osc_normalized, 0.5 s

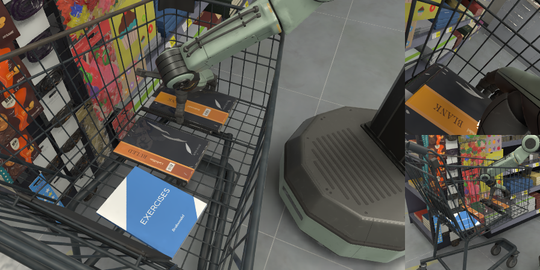R 581 -229 524, 2 -2 -100, -69 -72 0, 115, tips 20 -17 144, 27 134 142, 5 134 144, -16 133 142. Camera 793 431 1227, -22 -59 -78, -94 35 0

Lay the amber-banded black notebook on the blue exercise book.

[-0.002, 0.002, 0.214, 0.000, 0.000, 0.000, -1.00, -0.007, -0.002, -0.002, 0.000, 0.008, -0.001, 0.000, 0.000, 0.000, 0.000, 0.000, 0.000]
